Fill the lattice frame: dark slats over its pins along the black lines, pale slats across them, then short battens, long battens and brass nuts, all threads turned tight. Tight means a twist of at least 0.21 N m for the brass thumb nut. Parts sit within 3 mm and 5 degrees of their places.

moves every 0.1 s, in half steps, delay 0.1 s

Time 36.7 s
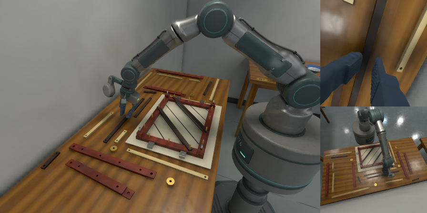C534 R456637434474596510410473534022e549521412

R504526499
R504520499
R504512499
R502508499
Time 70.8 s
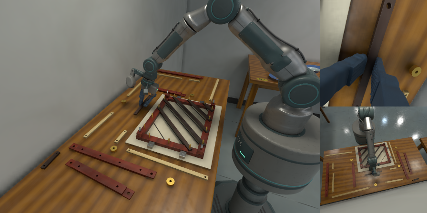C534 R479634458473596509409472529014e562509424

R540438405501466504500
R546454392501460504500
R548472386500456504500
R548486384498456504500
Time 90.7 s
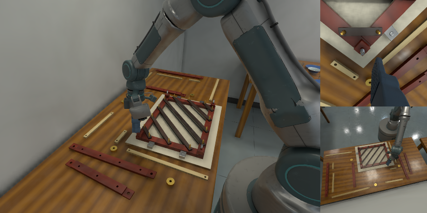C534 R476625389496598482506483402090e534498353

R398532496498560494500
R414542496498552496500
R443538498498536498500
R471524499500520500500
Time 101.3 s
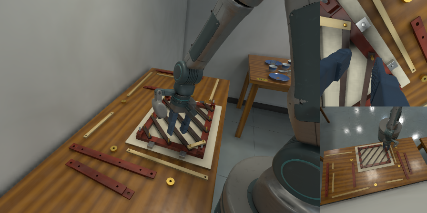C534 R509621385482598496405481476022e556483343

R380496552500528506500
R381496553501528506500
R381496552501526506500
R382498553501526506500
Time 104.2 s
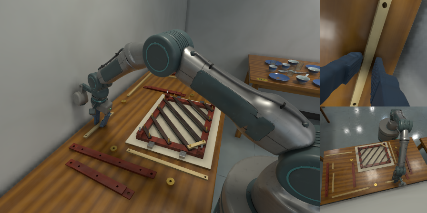C534 R426641422475596511412473538022e510535364

R503504497
R501504497
hold
hold
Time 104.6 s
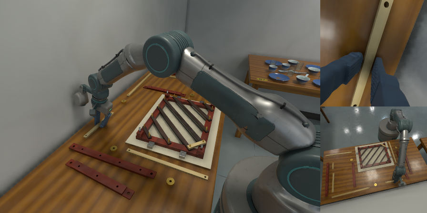C534 R426642422475596511412472538021e510535364

hold
R501504497501502502487
hold
hold
R501502497500500500500
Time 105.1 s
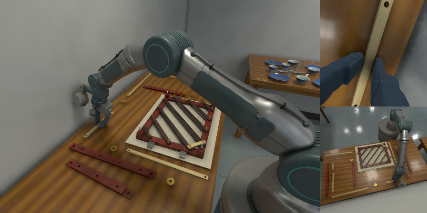C534 R426642422475596511412472539014e510536364

hold
hold
R501502497500500500504
hold
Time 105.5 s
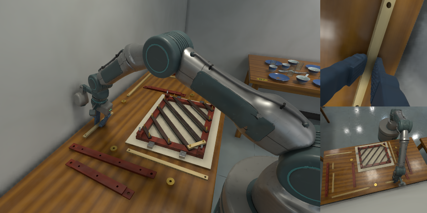C534 R426642422475596511412472539014e510536364

hold
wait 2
R503496497
R505486496500498500500
R519464493501490502500
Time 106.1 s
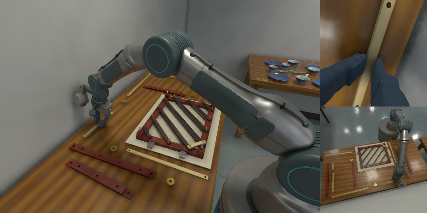C534 R426642422475596511412473538014e510536364

R536440488501478502500
R563424480501462502500
R586422473498448501500
R602428468498438500500
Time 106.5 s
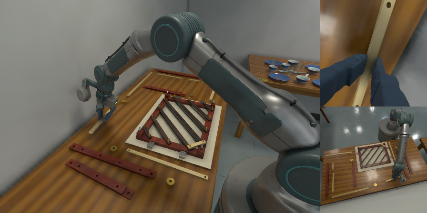C534 R437629419472596506406471516014e519520362

R607438466498432500500
R609460464498430500500
R610478463498432502500
R611492464498432501500
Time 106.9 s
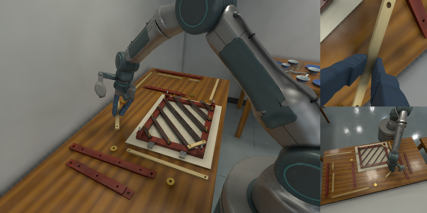C534 R458621412471595492409470472014e532506361

R611496465497430501500
R612498465498430499500
R613498465497432500500
R614498464497432500500
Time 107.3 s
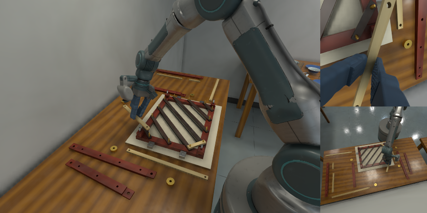C534 R480621405477595479432469434014e541500362

R615498464497430500500
R615498466499430498500
R614496468497430499500
R614498468497430497500
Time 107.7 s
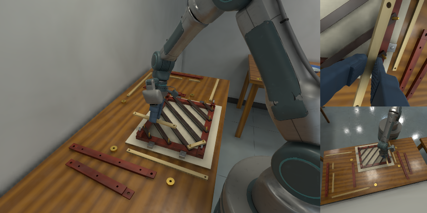C534 R500621400487595471465468412014e547496361

R614500469498432499500
R615504469498432498500
R614506470498432498500
R602514474498438498500
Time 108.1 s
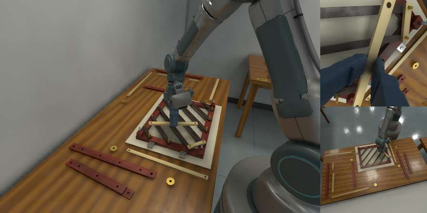C534 R525622393503594467514467407014e555492359

R583518479499448498500
R556516486499466497500
R532510492499482497500
R515504497501492498500
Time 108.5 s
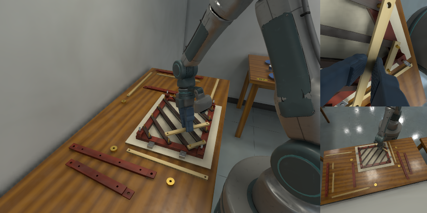C534 R536625390512594468536466413014e557491359

hold
hold
hold
R501502498
R501506498501502498500
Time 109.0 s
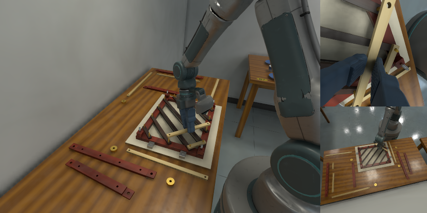C534 R537626390514594469538466414014e557491359

R502508497
R502506497
R502504496
R501506498
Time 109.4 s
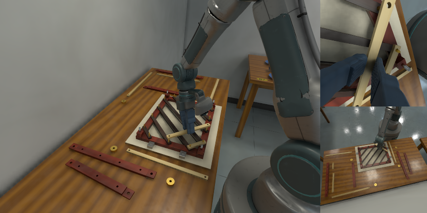C534 R537627390514594469537466414014e556492360

R501508498
R501510498
R501510498
R503512499
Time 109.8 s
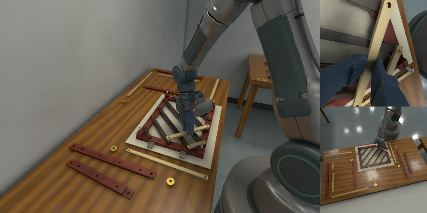C534 R537630390514594469537466414014e555493361

R503512499
R503512499
R501508498
R502504496
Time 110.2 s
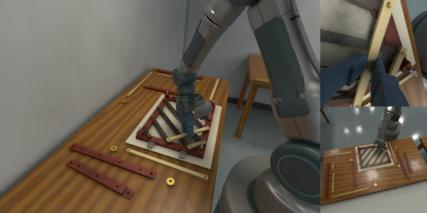C534 R537632390514594469537466414014e554494363

hold
hold
R503498499
hold
hold
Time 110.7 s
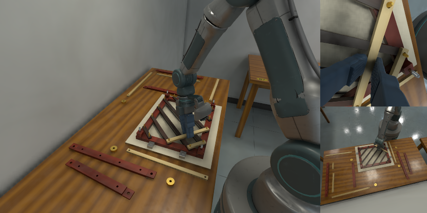C534 R537633390514594469537466414014e554495363

R502498496500500500510
R503498495500500500508
hold
hold
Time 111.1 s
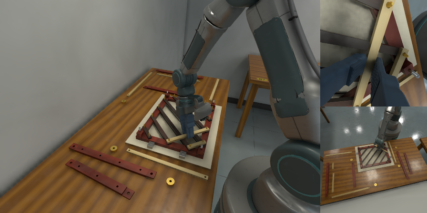C534 R537633390514594469537466414021e554495363

hold
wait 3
R501492498
R501484498
R501468498
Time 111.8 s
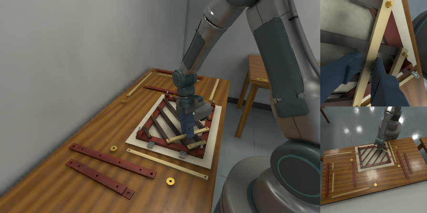C534 R537633389514594469537466414022e554494363

R498456495500502500500
R487458482502512501500
R473470467502524501500
R452484444504538502500
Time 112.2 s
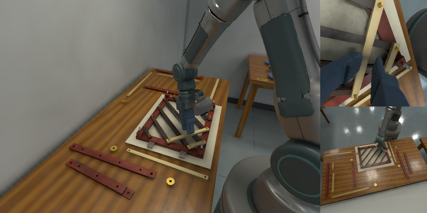C534 R535625387512594469532466412022e556490357

R435492429504550502500
R426496416504560501500
R423500414506564502500
R425510416506562501500
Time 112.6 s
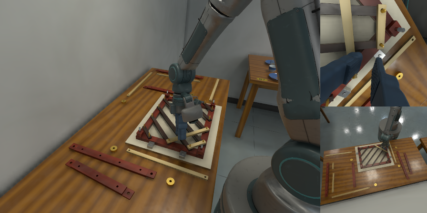C534 R524624376503595469505469405022e555487350

R432524424504556500500
R449538442502544502500
R467546461502530502500
R484538479500516502500
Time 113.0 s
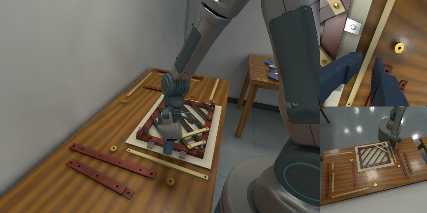C534 R510629361492596474469472409022e550486344

R495522491
R501508497
hold
hold
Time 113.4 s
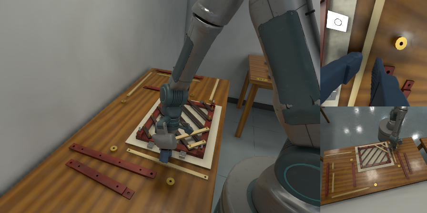C534 R508635358490596474463472411022e546488345

hold
R500506500
R500516500
R500526500
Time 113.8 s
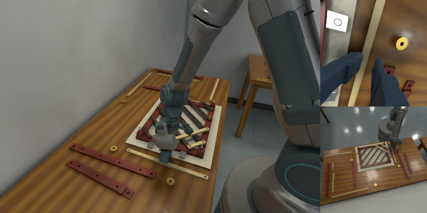C534 R508636359489596474463472411022e544489347

R499528498
R501526497
R501520497503500501500
R502514499
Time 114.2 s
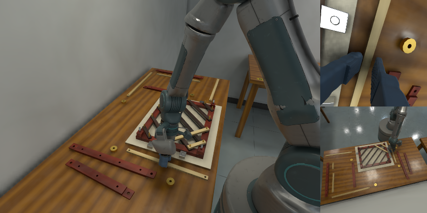C534 R508642359489596474463472411022e541492349

R501508497
hold
R501504497
hold
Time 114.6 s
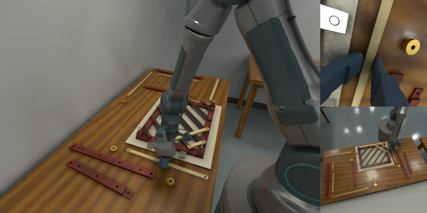C534 R508643359489596476463473411021e540493350

hold
hold
R501502496498500501488
hold
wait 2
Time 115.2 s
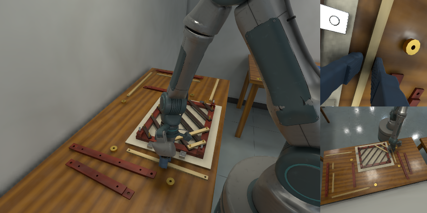C534 R508643359489596476463473411015e540493350

hold
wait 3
R502496499
R502486499
R501464497
